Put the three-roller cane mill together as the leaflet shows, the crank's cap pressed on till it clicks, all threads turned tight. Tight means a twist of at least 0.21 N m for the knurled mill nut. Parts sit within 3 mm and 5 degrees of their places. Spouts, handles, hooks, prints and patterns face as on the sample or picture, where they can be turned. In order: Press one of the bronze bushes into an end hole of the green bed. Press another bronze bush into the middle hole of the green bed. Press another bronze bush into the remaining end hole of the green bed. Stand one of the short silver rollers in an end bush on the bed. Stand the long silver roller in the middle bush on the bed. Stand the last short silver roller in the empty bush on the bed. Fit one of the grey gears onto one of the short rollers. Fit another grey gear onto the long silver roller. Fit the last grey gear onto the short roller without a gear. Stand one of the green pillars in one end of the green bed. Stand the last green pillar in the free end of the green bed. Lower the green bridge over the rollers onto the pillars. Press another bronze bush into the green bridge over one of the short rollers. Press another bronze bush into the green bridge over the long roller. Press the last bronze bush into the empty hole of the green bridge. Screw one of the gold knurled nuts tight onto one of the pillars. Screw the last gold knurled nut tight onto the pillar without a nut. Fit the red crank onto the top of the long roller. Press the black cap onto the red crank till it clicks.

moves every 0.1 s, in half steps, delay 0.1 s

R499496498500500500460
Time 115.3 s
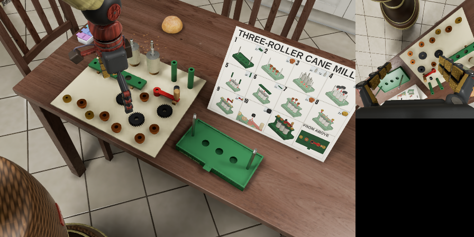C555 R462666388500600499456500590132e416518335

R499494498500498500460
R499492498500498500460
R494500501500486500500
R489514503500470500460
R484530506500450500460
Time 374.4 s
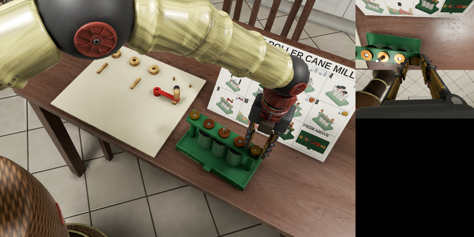C555 R556684358500600500594500465036e472557329

R499496498500388500500
R496496499500388500500
R496496499500388500500
R498496500500388500500
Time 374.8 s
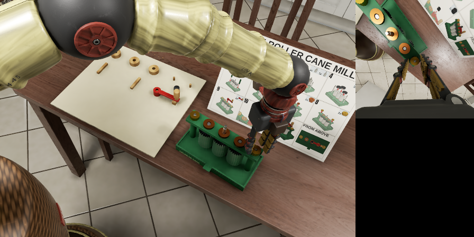C555 R556684358500600500591500541036e472557329

R499496498500390500500
R499496498500390500500
R499498498500388500500
R498498500500388500500
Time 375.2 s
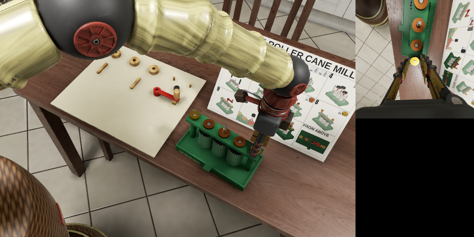C555 R556684358500600500537500593036e472557329

R498496500500388500500
R498496500500388500500
R499496498500388500500
R499498498500390500500
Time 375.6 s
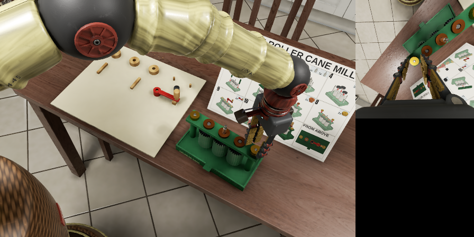C555 R556684358499600500461500592036e472557329

R499496498500390500500
R498496500500388500500
R498496500500388498500
R496496499500388498500
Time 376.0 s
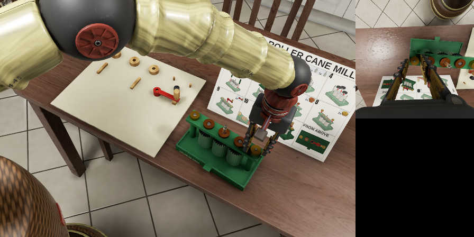C555 R556684358499600500408499539036e472557329

R496496499500388500500
R498496500500388500500
R500498500500390500500
R499498498500390500500
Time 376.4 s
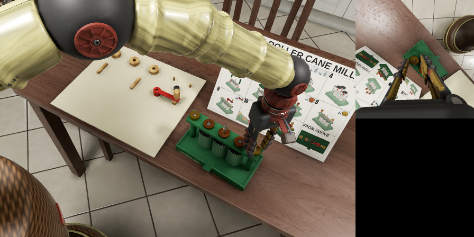C555 R556684358499600500404499472036e472557329

R497496497500388500500
R497496497500388498500
R498496500500392498482
R498500500500416500500
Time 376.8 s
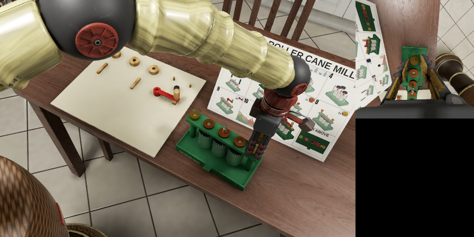C555 R556684358499600500460499408036e472557329

R500504500500444500500
R499504498500472500500
R499500498
hold
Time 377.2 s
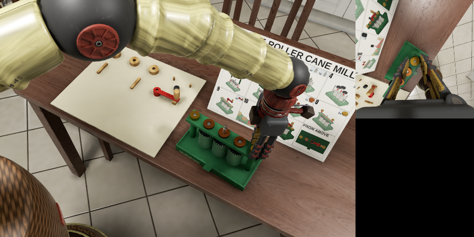C555 R556685358499600500502500400035e472558329

hold
hold
R498496500500516500500
R498496500500536500500
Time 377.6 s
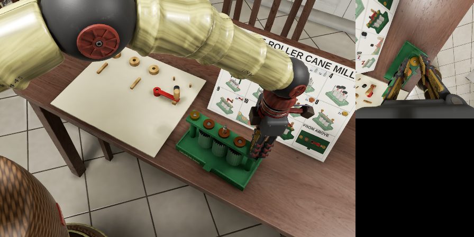C555 R556685358500600500503500400028e472558329

R498496500500568500500
R498496500500594500500
R498496500500608500500
R497496497500610500500
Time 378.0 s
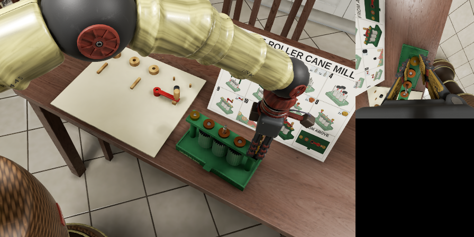C555 R556685358499600500462499408028e472558329

R497496497500612500500
R497496497500612500500
R496496499500612500500
R496496499500612500500
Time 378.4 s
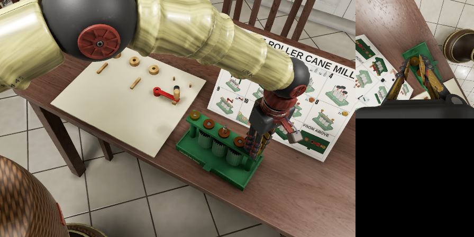C555 R556685358499600500408499460028e472558329

R496496499500612500500
R496496499500612500500
R496496499500612500500
R494496499500612500500
